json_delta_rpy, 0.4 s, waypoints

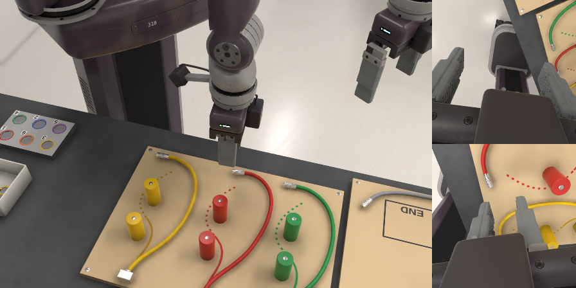R 296 -61 88, -1 -1 -100, 61 -79 0, 30. L 413 158 205, 0 0 -100, 0 -100 0, 94. Camera 678 -400 670, -52 42 -74, 63 78 0

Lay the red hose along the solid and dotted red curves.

{"right": {"position": {"x": -8.4, "y": 30.9, "z": -27.4}, "rotation": {"roll": 0.3, "pitch": -0.4, "yaw": 5.0}}, "left": {"position": {"x": -0.3, "y": 18.9, "z": 0.1}, "rotation": {"roll": 0.1, "pitch": 0.0, "yaw": 0.1}}}
